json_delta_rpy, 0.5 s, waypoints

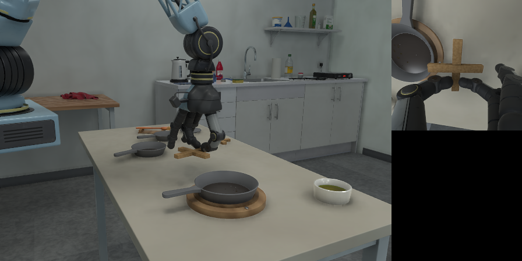R 495 -277 92, 0 2 -100, -6 100 2, 10, tips 0 -20 158, 30 95 176, 0 14 160, -30 108 170. Camera -24 -959 336, 58 78 -22, 81 -59 1

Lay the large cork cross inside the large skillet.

{"arm": {"position": {"x": 0.2, "y": -116.3, "z": -9.0}, "rotation": {"roll": -1.2, "pitch": 0.1, "yaw": -0.2}, "grip": 0.00, "thumb": {"thumb_x": 0.0, "thumb_y": 5.3, "thumb_z": -2.7}, "index": {"index_x": 0.0, "index_y": -0.1, "index_z": 0.1}, "middle": {"middle_x": 0.0, "middle_y": -8.4, "middle_z": -4.5}, "ring": {"ring_x": 0.0, "ring_y": 0.2, "ring_z": -0.4}}}
